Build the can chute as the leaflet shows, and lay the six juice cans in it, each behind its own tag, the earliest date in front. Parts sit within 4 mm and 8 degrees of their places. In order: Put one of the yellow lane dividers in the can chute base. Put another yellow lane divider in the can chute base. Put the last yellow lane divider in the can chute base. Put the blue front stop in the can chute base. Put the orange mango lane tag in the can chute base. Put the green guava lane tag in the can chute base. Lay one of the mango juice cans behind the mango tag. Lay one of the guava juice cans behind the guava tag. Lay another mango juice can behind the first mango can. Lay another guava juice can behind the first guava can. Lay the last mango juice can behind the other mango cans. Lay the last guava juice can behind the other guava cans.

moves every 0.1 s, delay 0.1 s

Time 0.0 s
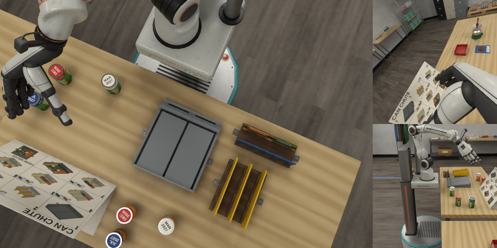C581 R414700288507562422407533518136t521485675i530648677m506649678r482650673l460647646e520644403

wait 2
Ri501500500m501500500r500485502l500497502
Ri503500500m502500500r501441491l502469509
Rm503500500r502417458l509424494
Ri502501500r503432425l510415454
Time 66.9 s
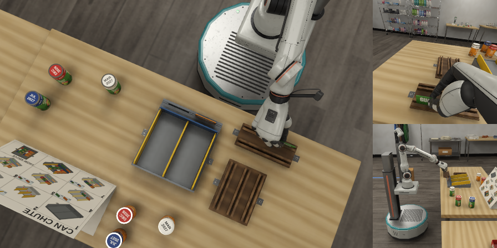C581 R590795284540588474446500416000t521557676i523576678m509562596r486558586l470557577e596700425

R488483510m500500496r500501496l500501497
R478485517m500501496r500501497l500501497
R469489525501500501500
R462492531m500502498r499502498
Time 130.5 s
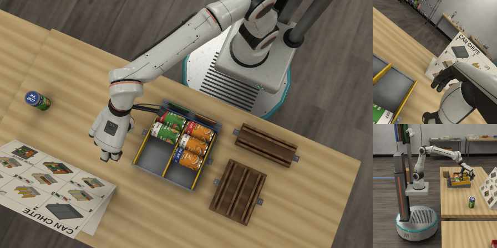C581 R449774283493599508454504411070t521521677i534612678m509612678r486557594l469555584e549704370

R460501518509501517500
R461502518509501517500
R461503518509501517500
R460503518509501517500
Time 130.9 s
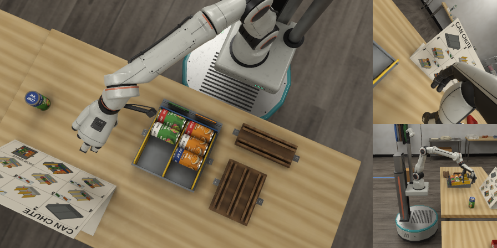C581 R430774291470593521451504413070t521521677i534612678m509612678r486557594l469555584e546705369

R458502518509502518500
R457503519510502518500
R457503519510501518500
R457504519509501517500
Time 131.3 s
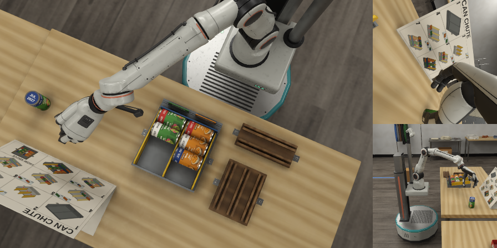C581 R410775300450580534447503415070t521521677i534612678m509612678r486557594l469555584e542707367

R455504520508501517500
R455504520508500516500
R457504520508500514500
R460504518507500512500
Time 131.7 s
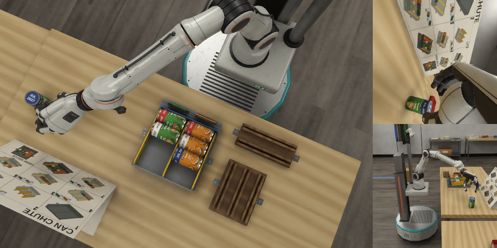C581 R389776309435562544445501416070t521521677i534612678m509612678r486557594l469555584e534711364

R468502514505500510500
R481501509503500507500
R491499505
hold
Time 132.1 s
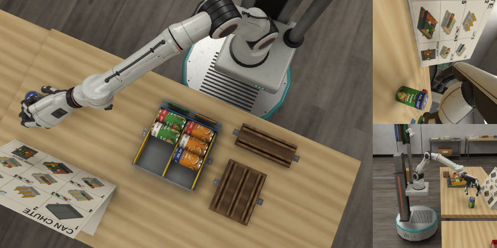C581 R376777315429551548444500417070t521521677i534612678m509612678r486557594l469555584e527715362

hold
hold
hold
hold
hold
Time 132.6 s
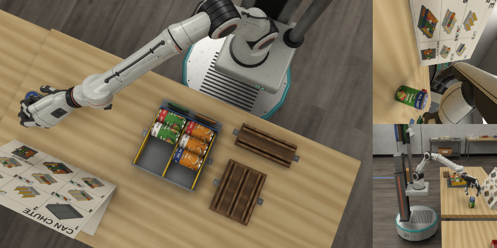C581 R376777315428550548445500417070t521521677i534612678m509612678r486557594l469555584e527716362

R502498500
hold
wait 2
R498506503t500505500i500495500m500496500
R494515505
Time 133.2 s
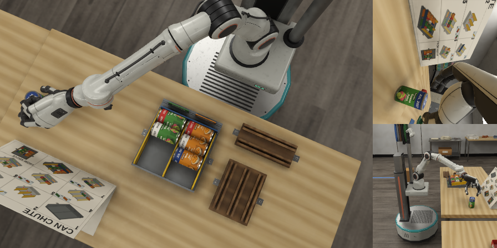C581 R376776315428550548445500417070t521521677i534612678m509612678r486557594l469555584e527716362

R491528507501500501500t500505500i500495500m500496501
R489536508t500504500i500495500m500496501
R492532506t500504500i500495500m500495500
R495521504t500504500i500495500m500494500
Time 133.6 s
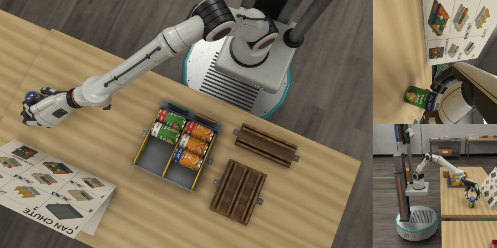C581 R372788317428550548445500417059t522527677i534606678m509607678r486557594l469555584e522719361

R499509502t500504500i500495500m500494500
Rt500504500i500495500m500495500
Rt500501500i500499500m500499500
Rt500509498i499496499m500496498r500501498l501501498
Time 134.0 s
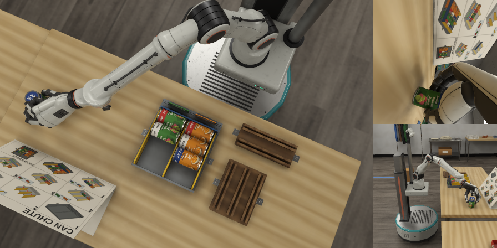C581 R371794318428549548445500417050t522530677i534600678m509601679r486557594l469555584e520721361

Rt501518496i499492498m500492497r500500496l501501496
Rt502524494i498489497m499490496r500500496
R501495500t502522495r500500496l501501496
R502492500t502523495i499488498m499488497r500500496l501501497
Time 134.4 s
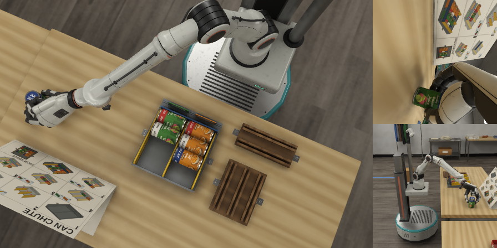C581 R371794318428549548445500417047t522532676i534600678m509600678r486557590l470556581e520721361

R505486499499500499500m500489497r500500496l501501497
R509482497498500498500t501523495r500501496l500501497
R517480493497500495500r500501496l500501497
R525483490496499492500
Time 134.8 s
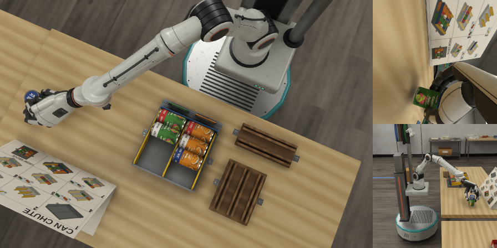C581 R373789317429552547445500417047t522532676i534600678m509600678r486558585l470558576e522719361

R530483488495499491500i498488497r499501496l500501497
R531486488494499490500
R532487487494499488500
R536486485493499486500r500502499
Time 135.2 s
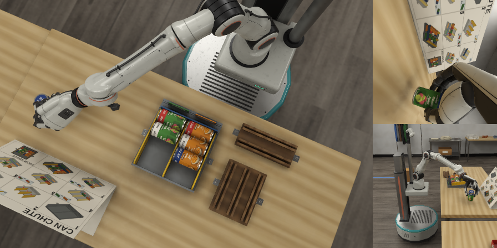C581 R386783312436565542447501416047t522532677i534600678m509600678r486558581l469559573e529714363

R540485483491499485500
R540485483491499484500
R540486483491499482500t500523495r499502499l500500499
R539487484490498482500
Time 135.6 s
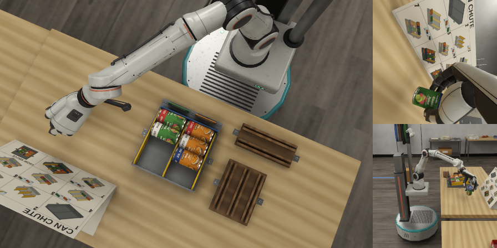C581 R403779304452581532449503414047t522532677i534599678m509600678r486560580l469559573e536710366

R539488484490498482500
R537488485491499482500
R537489485491499482500
R536490485490499483500
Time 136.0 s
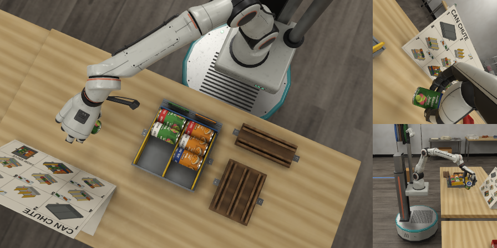C581 R421775296474595519452504412047t521532676i534599678m509600678r485561579l469559572e538708367

R537491485490499483500
R538491485491499482500
R538491485491499482500
R538493485490499482500
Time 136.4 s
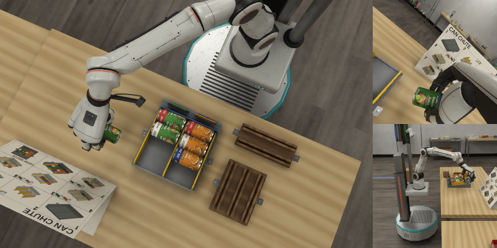C581 R438771288497600505455503411047t521532676i534599678m509600678r485561579l469559572e540708369

R540494484490498482500
R541496484491498482500
R543498483491499482500
R543502482492499483500
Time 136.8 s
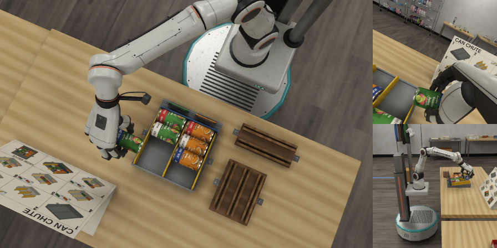C581 R457769280522597491458502409047t520532676i534599678m509600678r485561579l469559572e541707369

R543506482492499484500t503523495
R533511487494499487500
R521513493496499491500
R510512497497500494500
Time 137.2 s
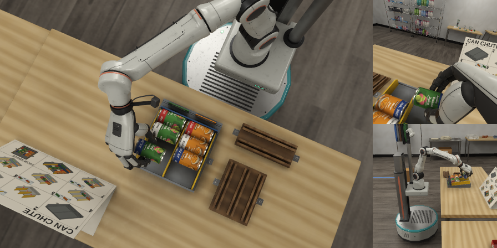C581 R474772272541589483460501408047t521532677i534599678m509600678r485561579l469559572e544706370

R505509499498500496500
R502504500
R501501501
hold
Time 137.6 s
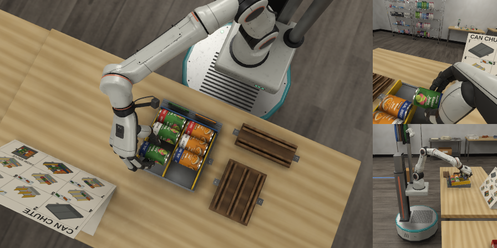C581 R476776271545587481460500408047t521532677i534599678m509600678r485561579l469559572e543706369

hold
hold
R500503501499500499500
R500508500
R500517500499500499500
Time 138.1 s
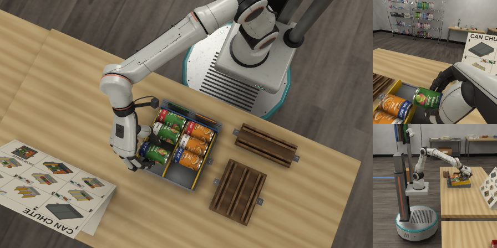C581 R476777271546586480460500408047t521532677i534599678m509600678r485561579l469559572e543706369

R501521501
R501521501
R501517501
R501511501
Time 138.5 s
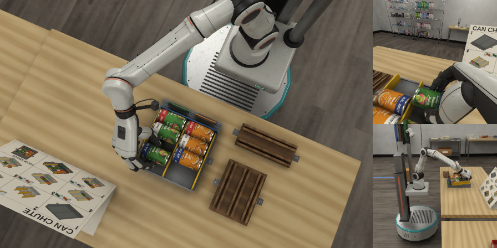C581 R476786271547586480460500408047t521532677i534599678m509600678r485561579l469559572e541707368

R500505501
R500501501
hold
hold
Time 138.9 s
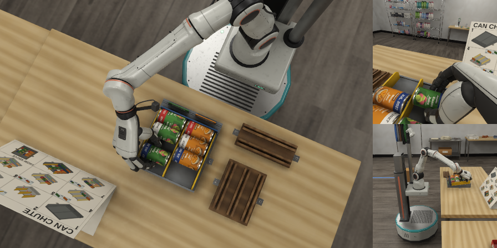C581 R476789271547586479460500408047t522532677i534599678m509600678r485561579l469559572e540707368

R501500500t501512498i499494499m500495499
R501499500t499500500i500499500m500499500
R501498500t500499500i500501500m500501500
R501497501t500499500i500502500m500502500
R501496501t500499500i500503500m500503500
R501493501t500498500i500503500m500503500
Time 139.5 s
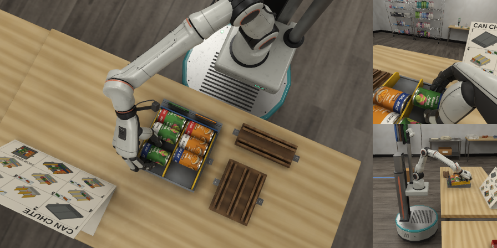C581 R476788271547586480460500408051t521529677i534601678m509602678r485561579l469559572e540707368

R501487501t500493500i500508500m500508500r500497504l501498505
R500481501t500492500i500509500m500509500r500498504
R500474501r500497509l501498508
R500469503t500498500r500499506l501499506
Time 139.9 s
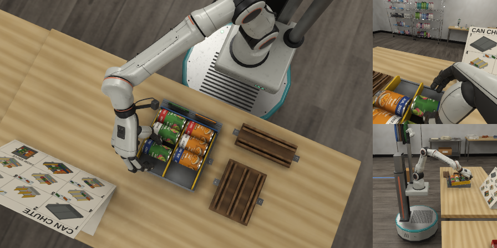C581 R476782271547586479460500408068t521522677i534610678m509611678r486559584l469557576e541707369

R497468510l500500504
R494470519r500500503l500500502
R491471528r500500503l501500502
R488472535r500500503l501500502
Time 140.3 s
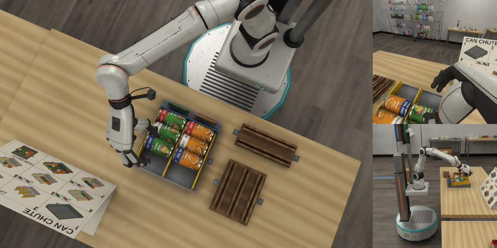C581 R473769277546586479460500408070t521521677i534612678m509612678r486558590l469556582e543706371

R487474537r500500503l501500502
R488476534r500499502l501499501
R491483525
R494489516
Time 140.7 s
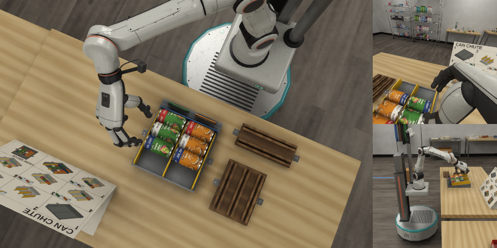C581 R468758292546586479459499409070t521521677i534612678m509612678r486557594l470556584e544705375

R498495507
hold
hold
hold
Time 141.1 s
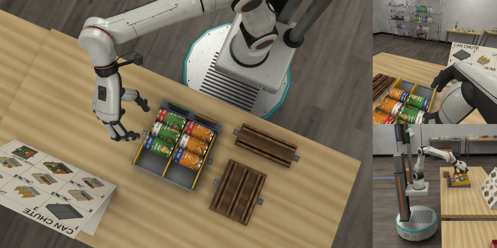C581 R467756294547586479460500408070t521521677i534612678m509612678r486557594l470555584e543705376

hold
hold
hold
hold
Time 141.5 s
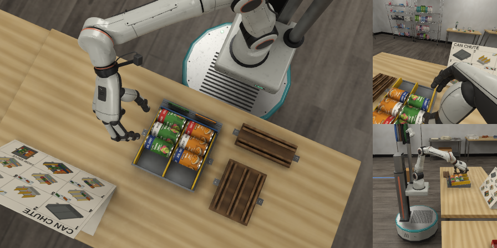C581 R467756294547586479460500408070t521521677i534612678m509612678r486557594l470555584e543705376

hold
hold
hold
hold
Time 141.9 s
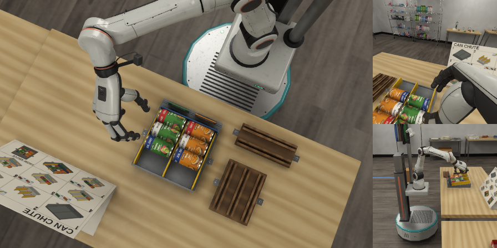C581 R467756294547586479460500408070t521521677i534612678m509612678r486557594l470555584e543705376

done
